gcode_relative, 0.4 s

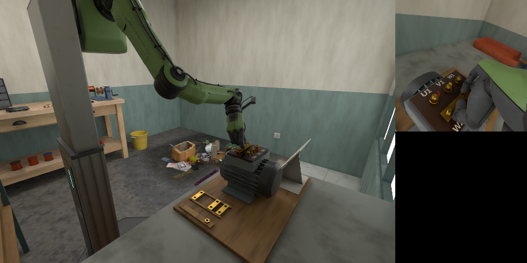R 301 -546 188, 6 -32 -95, -91 -41 8, 6, tips 17 32 105, 18 61 108, 6 45 62, -10 44 55. Base. Camera -271 -861 469, 68 66 -32, 70 -72 -1

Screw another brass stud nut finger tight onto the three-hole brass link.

G91 G1 X-0.2 Y1.0 Z0.5 A1.6 B0.8 C4.7 S8.5
M100 (thumb) -0.7 -0.2 -0.3
M100 (index) -0.2 1.8 -0.1
M100 (middle) 0.0 -2.0 7.1
M100 (ring) 0.0 -1.1 5.0
